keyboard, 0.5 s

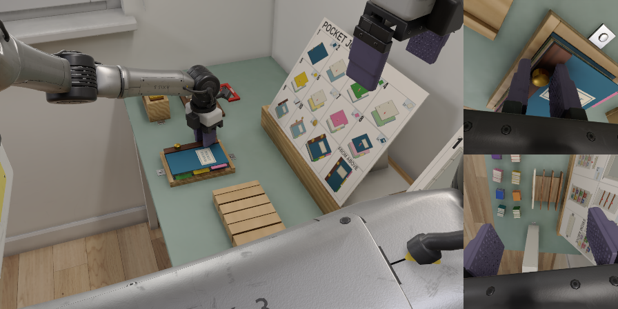R 185 225 454, -6 99 12, 82 -2 57, 94. L -76 716 971, 1 100 0, 69 -1 -72, 24. Base. Camera 768, 0 62 78, 100 0 0

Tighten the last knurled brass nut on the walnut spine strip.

L> q55
